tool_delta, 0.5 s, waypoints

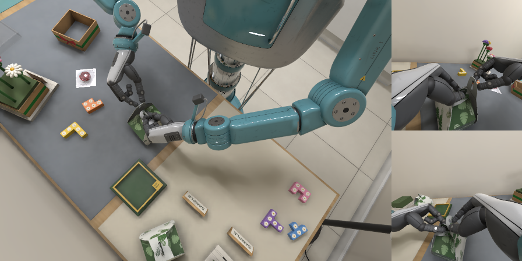R -115 582 280, 51 62 -59, -76 1 -65, 0, tips 15 36 124, 16 58 125, 6 44 75. L -87 615 243, -52 54 66, 79 0 62, 0, tips 16 -39 124, 17 -51 125, 7 -45 62. Base. Camera 705, 8 94 32, 100 -9 0

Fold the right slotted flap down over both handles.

R509500517499500499501t500500500i500500501m500500500 L499500500t502487496i502510496m500500500 B500500500
